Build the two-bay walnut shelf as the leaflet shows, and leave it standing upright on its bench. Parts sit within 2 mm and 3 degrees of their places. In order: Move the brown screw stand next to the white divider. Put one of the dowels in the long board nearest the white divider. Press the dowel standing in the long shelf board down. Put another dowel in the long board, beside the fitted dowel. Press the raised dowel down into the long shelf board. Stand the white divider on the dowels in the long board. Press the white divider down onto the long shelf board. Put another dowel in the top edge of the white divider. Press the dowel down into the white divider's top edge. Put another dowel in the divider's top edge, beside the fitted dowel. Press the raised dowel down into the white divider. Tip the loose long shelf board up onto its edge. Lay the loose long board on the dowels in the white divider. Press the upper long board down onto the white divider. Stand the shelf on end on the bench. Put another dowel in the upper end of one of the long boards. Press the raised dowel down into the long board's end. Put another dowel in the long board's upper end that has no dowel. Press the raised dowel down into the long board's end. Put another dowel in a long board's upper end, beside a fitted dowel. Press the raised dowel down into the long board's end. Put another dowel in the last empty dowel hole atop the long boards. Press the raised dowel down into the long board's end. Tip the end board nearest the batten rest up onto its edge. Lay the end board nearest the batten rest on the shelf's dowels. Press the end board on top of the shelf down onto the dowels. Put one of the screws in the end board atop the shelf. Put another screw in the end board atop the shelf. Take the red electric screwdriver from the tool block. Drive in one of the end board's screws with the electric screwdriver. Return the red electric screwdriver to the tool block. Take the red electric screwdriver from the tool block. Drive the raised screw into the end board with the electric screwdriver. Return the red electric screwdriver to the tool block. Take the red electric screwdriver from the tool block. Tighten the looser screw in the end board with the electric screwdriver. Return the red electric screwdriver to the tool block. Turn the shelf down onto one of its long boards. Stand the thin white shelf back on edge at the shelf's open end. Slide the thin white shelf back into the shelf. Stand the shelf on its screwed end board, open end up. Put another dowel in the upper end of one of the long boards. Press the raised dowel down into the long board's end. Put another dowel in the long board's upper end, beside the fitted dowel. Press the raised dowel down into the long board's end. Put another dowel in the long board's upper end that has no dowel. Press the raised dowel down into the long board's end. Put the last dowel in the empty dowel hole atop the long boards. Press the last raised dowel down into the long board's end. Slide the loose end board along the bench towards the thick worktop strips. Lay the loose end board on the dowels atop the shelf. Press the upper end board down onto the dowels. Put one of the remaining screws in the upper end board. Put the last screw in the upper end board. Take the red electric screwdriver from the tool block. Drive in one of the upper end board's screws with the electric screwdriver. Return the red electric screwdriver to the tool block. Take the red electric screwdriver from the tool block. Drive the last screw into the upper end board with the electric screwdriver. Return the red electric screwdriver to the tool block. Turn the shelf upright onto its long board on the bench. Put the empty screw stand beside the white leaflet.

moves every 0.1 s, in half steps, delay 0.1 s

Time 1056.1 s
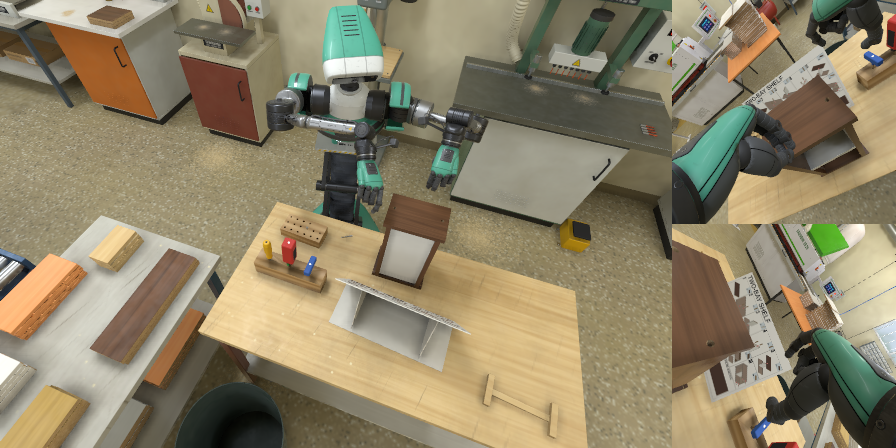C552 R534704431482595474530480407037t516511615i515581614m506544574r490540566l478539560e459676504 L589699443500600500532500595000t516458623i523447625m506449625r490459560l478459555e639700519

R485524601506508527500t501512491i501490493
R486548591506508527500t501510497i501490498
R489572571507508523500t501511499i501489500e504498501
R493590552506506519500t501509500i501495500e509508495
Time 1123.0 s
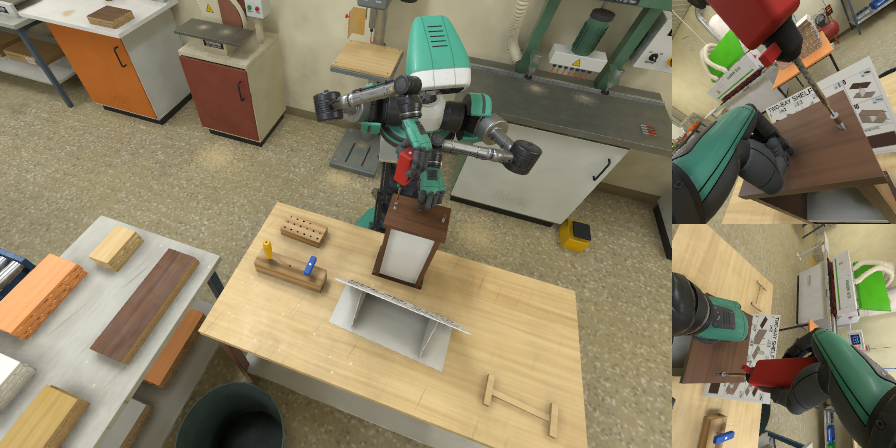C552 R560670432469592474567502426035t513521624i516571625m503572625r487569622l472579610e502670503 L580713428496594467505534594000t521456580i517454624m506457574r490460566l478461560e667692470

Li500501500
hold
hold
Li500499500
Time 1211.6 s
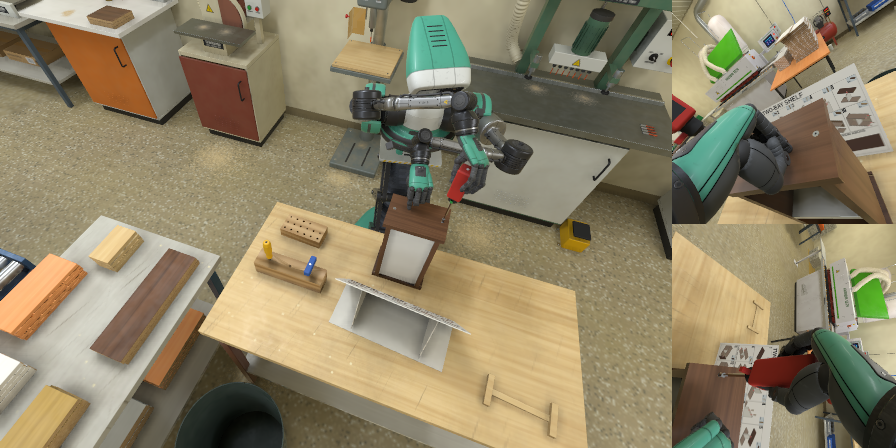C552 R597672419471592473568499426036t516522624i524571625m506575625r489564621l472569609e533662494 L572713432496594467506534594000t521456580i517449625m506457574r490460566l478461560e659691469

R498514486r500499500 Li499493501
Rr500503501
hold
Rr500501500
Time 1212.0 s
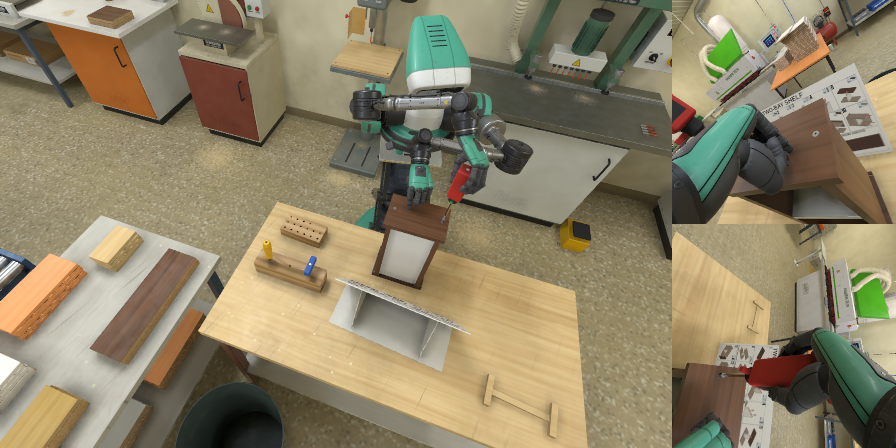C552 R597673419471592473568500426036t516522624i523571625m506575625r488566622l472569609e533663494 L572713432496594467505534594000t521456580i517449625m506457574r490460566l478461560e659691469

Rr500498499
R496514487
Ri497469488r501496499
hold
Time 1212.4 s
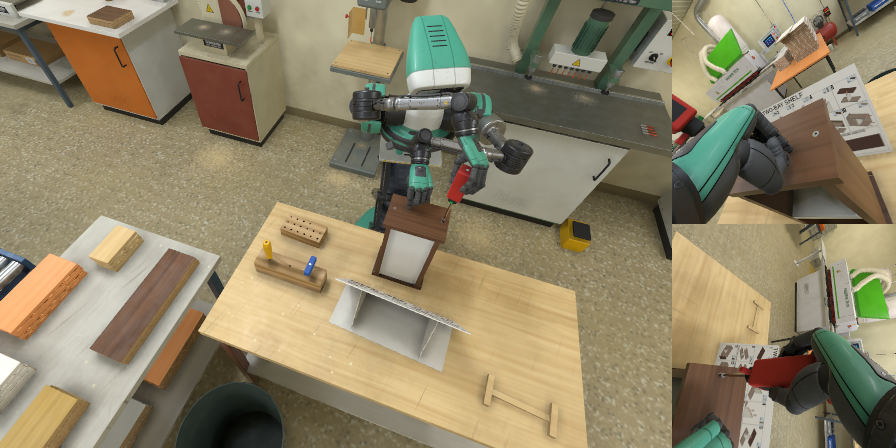C552 R597673419471592473568499427036t515522624i525571625m506575625r488565621l472569609e533663494 L572713432496594467505534594000t521456580i517449625m506457574r490460566l478461560e659691469

R498514488i495468488r500498500
Rt515553471i492468487r499504501
hold
hold
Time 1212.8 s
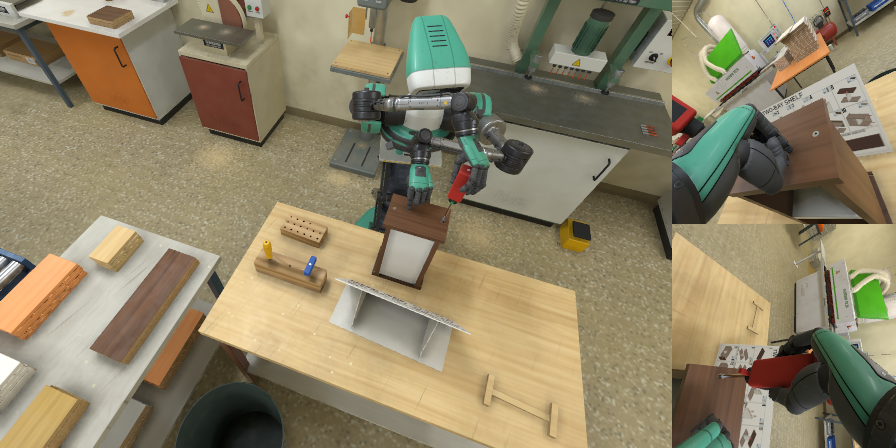C552 R597673419471592472568499427037t514522624i519572625m504576625r488565621l472569609e533663494 L572713432496594467505534594000t521456580i517449625m506457574r490460566l478461560e659691469

R496512487i501470489r500500499
hold
hold
Ri497469488r500495499
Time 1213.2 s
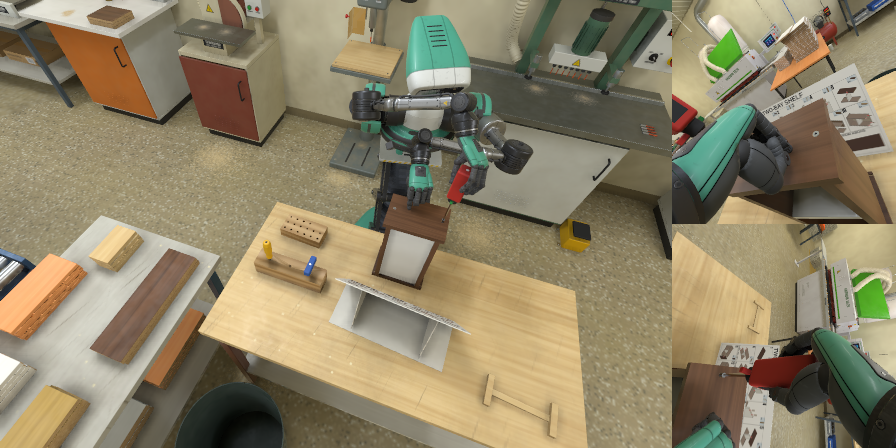C552 R597673419471592473568500427037t515522624i523571625m506576625r488565621l472569609e533663494 L572713432496594467505534594000t521456580i517449625m506457574r490460566l478461560e659691469

hold
hold
Ri503471490r501505501
hold
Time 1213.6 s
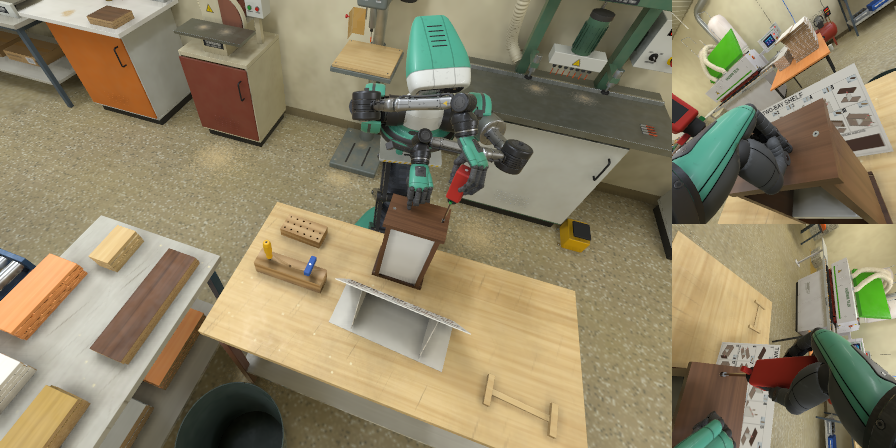C552 R597673419471592473568500427037t515522624i516572625m504575625r487563621l472569609e533663494 L572713432496594467505534594000t521456580i517449625m506457574r490460566l478461560e659691469

hold
Rt514552471i502470490r500497499
Rm500481494r500493498
hold
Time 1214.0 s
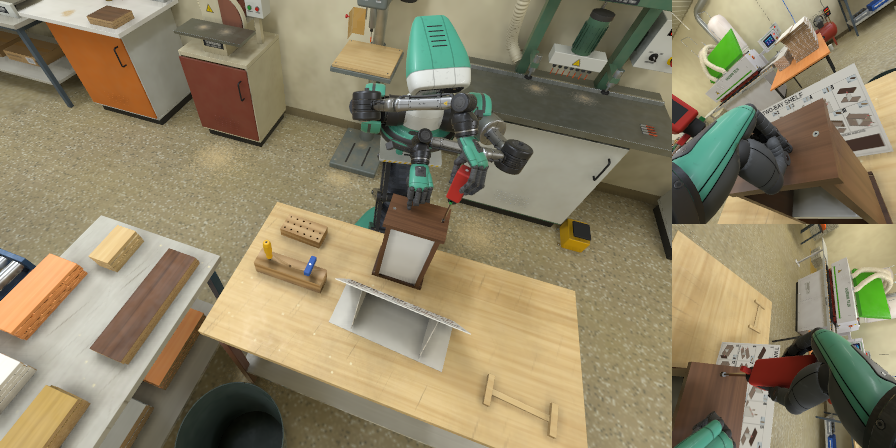C552 R597674419471592473568500427037t516522624i518572625m504575625r487564621l472569609e533663494 L572713432496594467505534594000t521456580i517449625m506457574r490460566l478461560e659691469

Rr501498500
Rr500503501
hold
hold
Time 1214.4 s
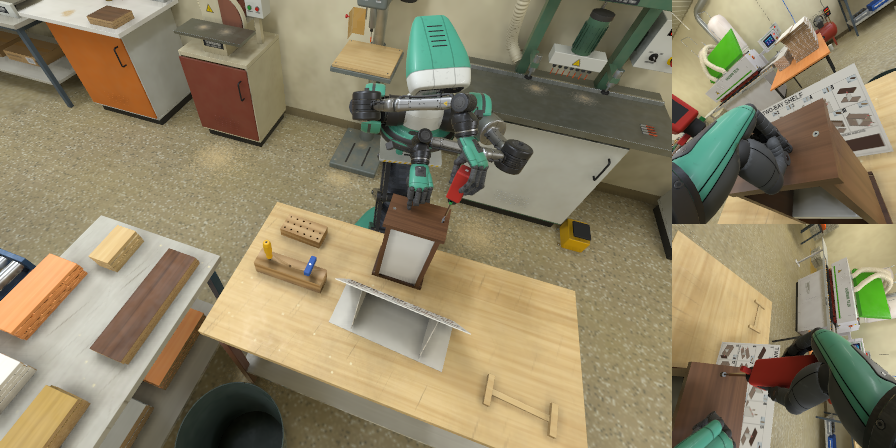C552 R597674419471592473568500427037t516522624i518572625m504575625r487565621l472569609e533663494 L572713432496594467505534594000t521456580i517449625m506457574r490460566l478461560e659691469

Rt513552471r501498499
hold
hold
Rt513552472r500496499
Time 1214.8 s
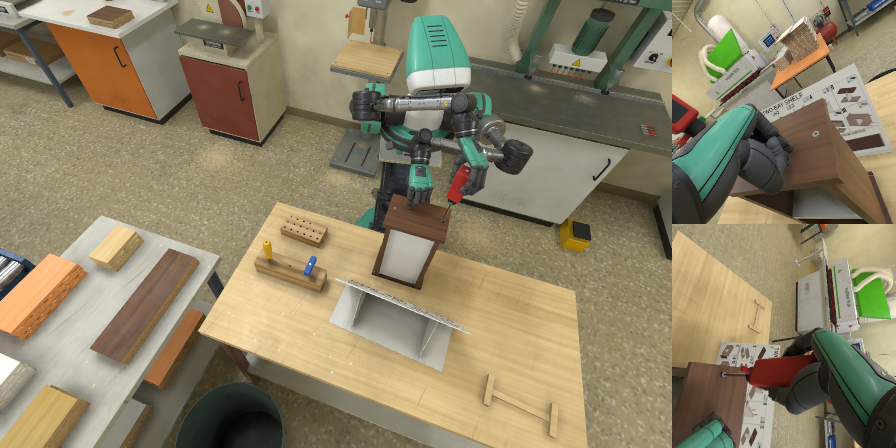C552 R597674419471592473568500427037t516522624i518572625m504575625r488565621l472569609e533663494 L572713432496594467505534594000t521456580i517449625m506457574r490460566l478461560e659691469

hold
hold
Rt512552472r501499500
hold
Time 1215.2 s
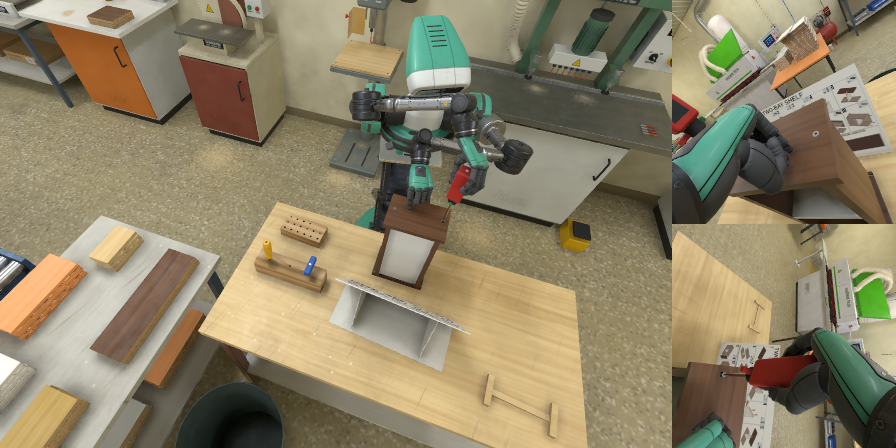C552 R597674419471592473568500427037t515522624i518572625m504575625r487565621l472569609e533663494 L572713432496594467505534594000t521456580i517449625m506457574r490460566l478461560e659691469

hold
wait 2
R496510487
R496512487
R498514488
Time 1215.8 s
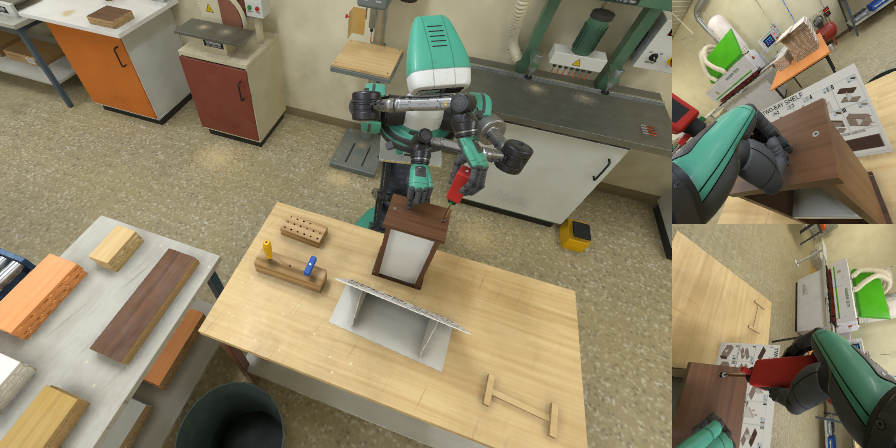C552 R597674419471592473568500427037t514522624i518572625m504575625r487565621l472569609e532663494 L572713432496594467505534594000t521456580i517449625m506457574r490460566l478461560e659691469

hold
hold
Ri502469489m500480493r500497499
hold
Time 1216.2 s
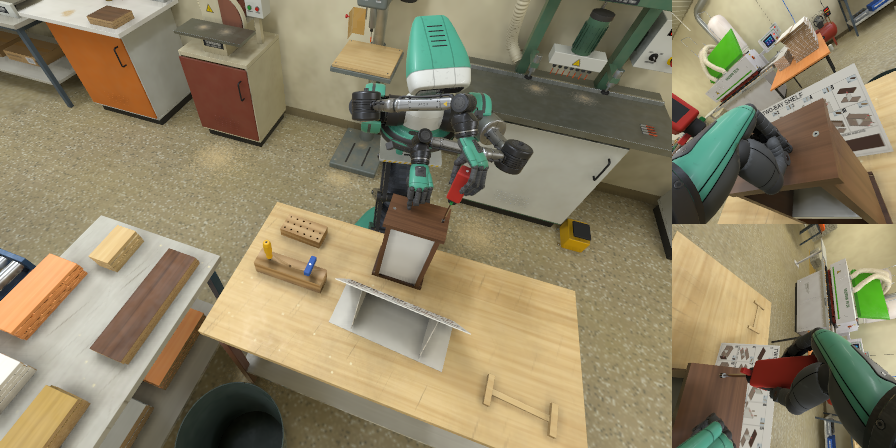C552 R597674419471592472568500427037t513522624i518572625m504576625r487566621l472569609e532663494 L572713432496594467505534594000t521456580i517449625m506457574r490460566l478461560e659691469

hold
hold
hold
hold
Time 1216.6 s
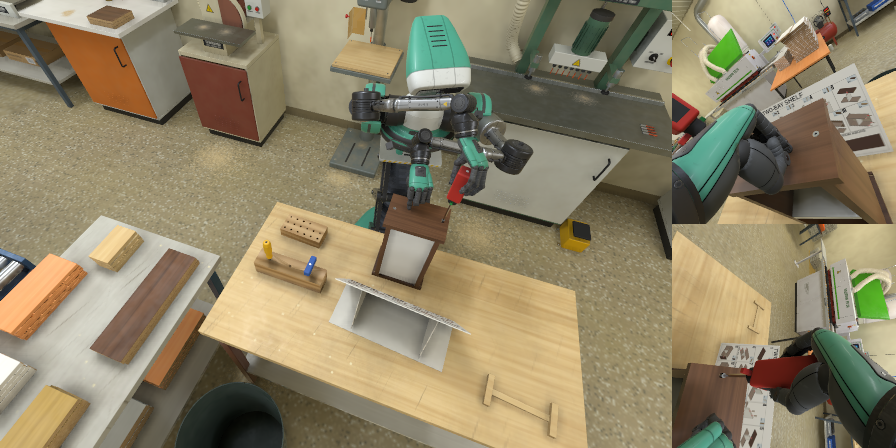C552 R598674419471592472568499427037t513522624i519572625m504576625r487565621l472569609e532663494 L572713432496594467505534594000t521456580i517449625m506457574r490460566l478461560e659691469

hold
hold
hold
hold
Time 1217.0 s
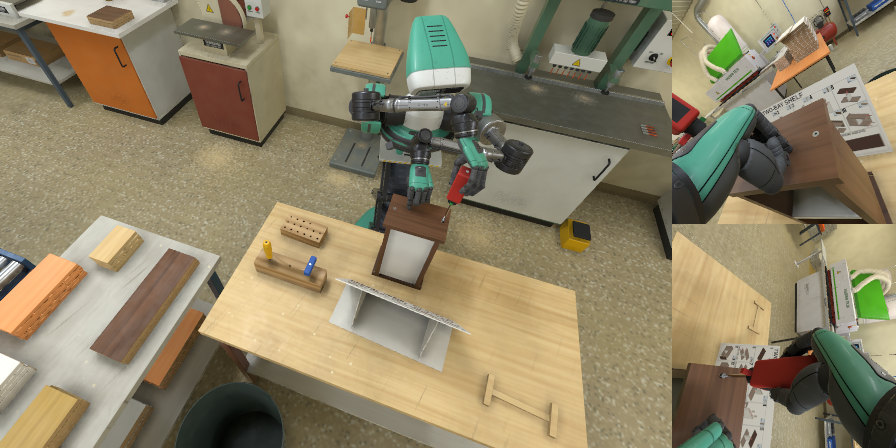C552 R598674419471592472568499427037t513522624i519572625m504576625r487565621l472569609e532663494 L572713432496594467505534594000t521456580i517449625m506457574r490460566l478461560e659691469

R495514489
hold
Rt516552472r501497499
hold
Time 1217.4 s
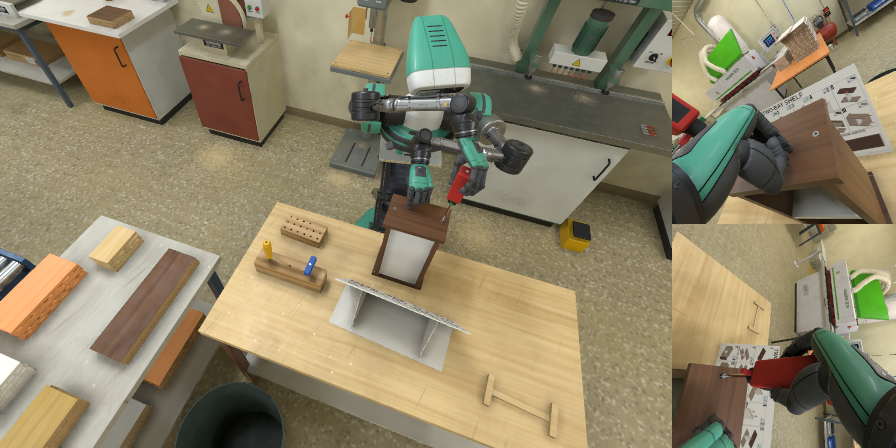C552 R598674419471592472568499427037t513522624i519572625m504576625r487565621l472569609e532663494 L572713432496594467505534594000t521456580i517449625m506457574r490460566l478461560e659691469

hold
R494514487
Rr500496498
hold
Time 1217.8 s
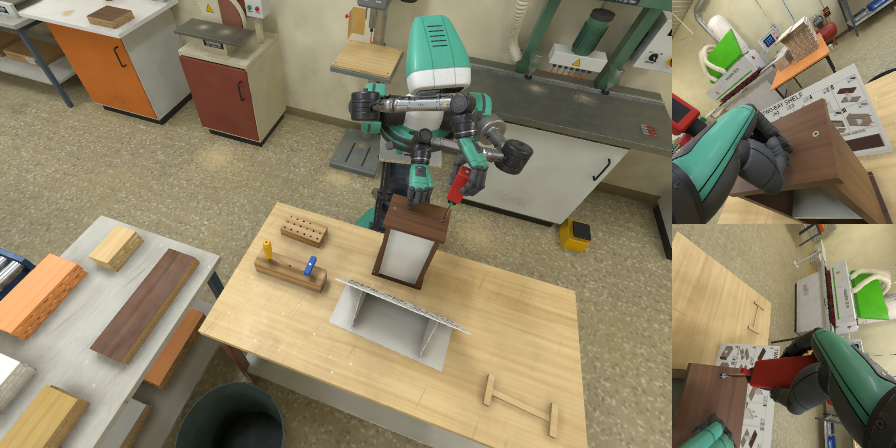C552 R597674419471592472568499427037t513522624i519572625m504576625r487565621l472569609e532663494 L572713432496594467505534594000t521456580i517449625m506457574r490460566l478461560e659691469

hold
Rt517552471r501495498
R496514487
hold
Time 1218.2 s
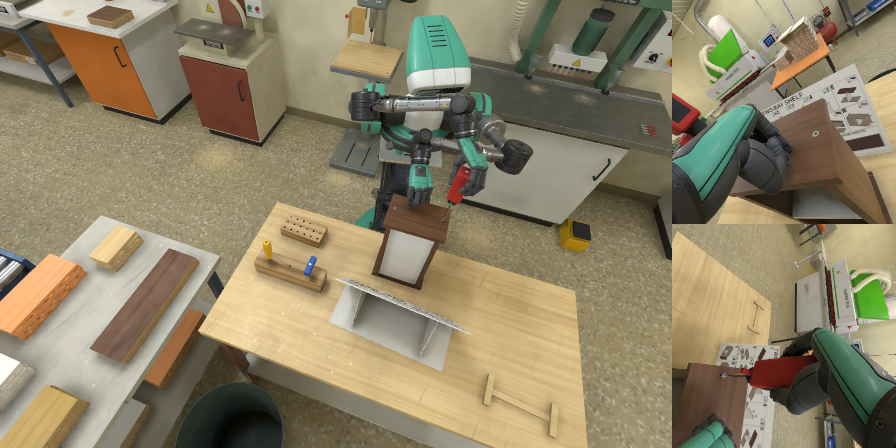C552 R597674419471592472568499427037t514522624i519572625m504576625r487564620l472569609e532663494 L572713432496594467505534594000t521456580i517449625m506457574r490460566l478461560e659691469

hold
hold
hold
R496514487
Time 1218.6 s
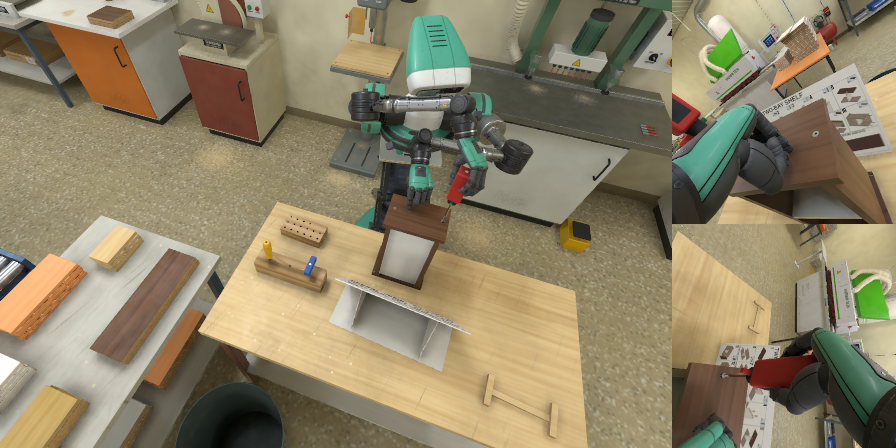C552 R597675419471592472568499427037t514522624i519572625m504576625r487563620l472569609e532663494 L572713432496594467505534594000t521456580i517449625m506457574r490460566l478461560e659691469

hold
hold
R496514487
hold
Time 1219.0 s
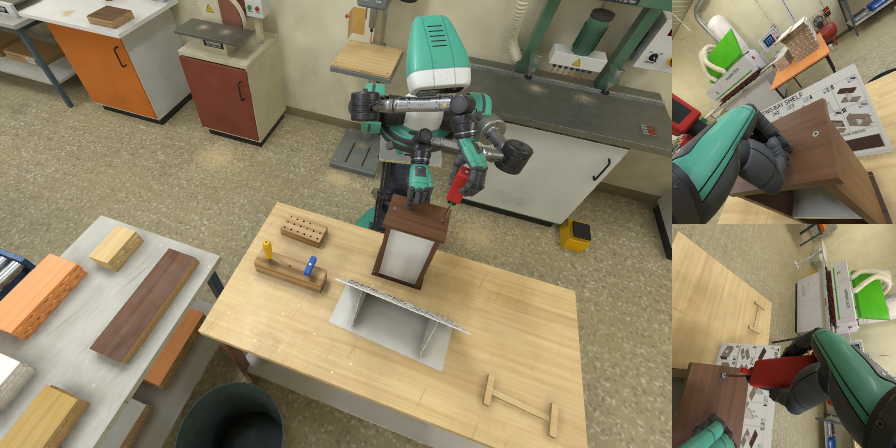C552 R597675419471592472568499427037t515522624i519572625m504576625r487563620l472569609e532663494 L572713432496594467505534594000t521456580i517449625m506457574r490460566l478461560e659691469

hold
R496514487
hold
hold
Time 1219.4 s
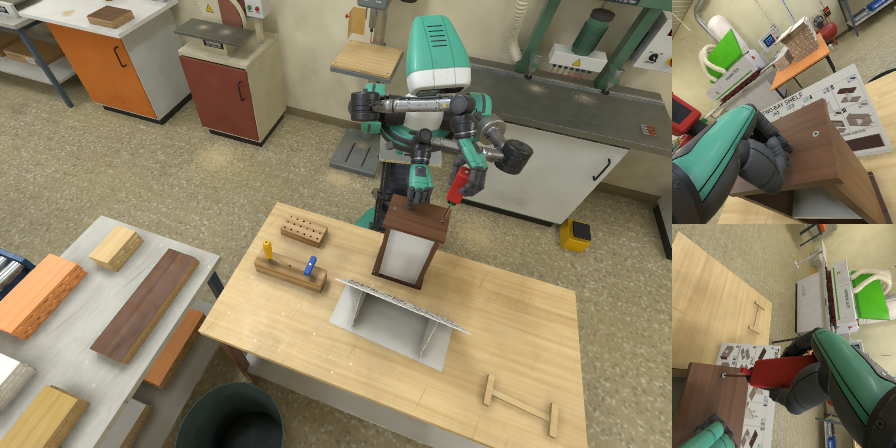C552 R597675419471592472568499427037t515522624i519572625m504576625r487563620l472569609e531663494 L572713432496594467505534594000t521456580i517449625m506457574r490460566l478461560e659691469

R496514487
hold
hold
R496514487
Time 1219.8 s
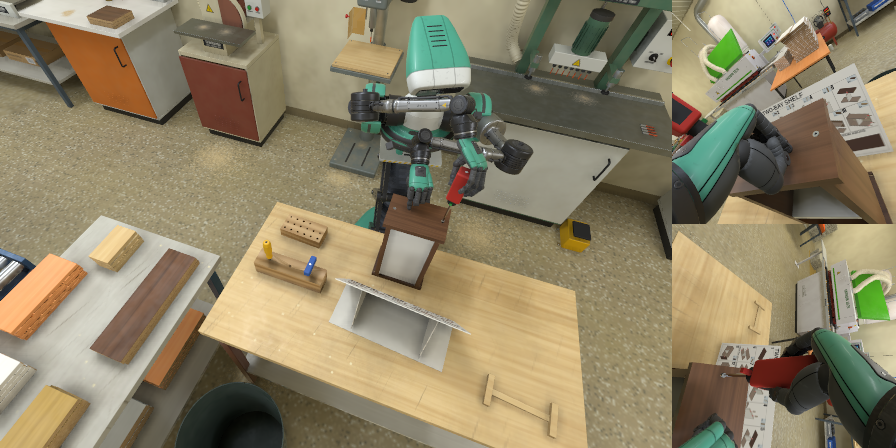C552 R597675419471592472569499427037t515522624i519572625m504576625r487563620l472569609e531664494 L572713432496594467505534594000t521456580i517449625m506457574r490460566l478461560e659691469

hold
hold
hold
R496514487 Li499493501
